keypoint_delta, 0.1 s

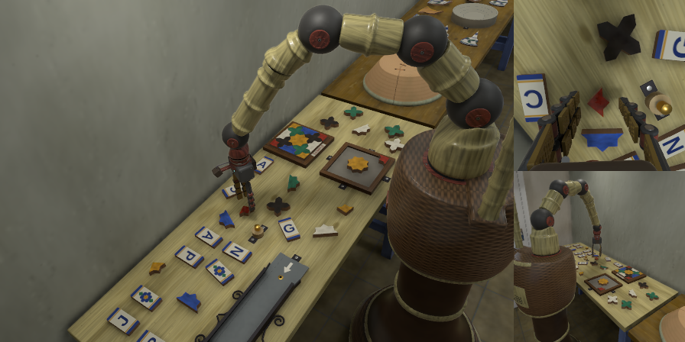R -124 1058 1039, 2 100 1, 44 -1 -90, 59. Base. Camera 1963, -6 67 74, 100 8 0

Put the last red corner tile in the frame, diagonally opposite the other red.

R499510501495500497498500499 B500500500
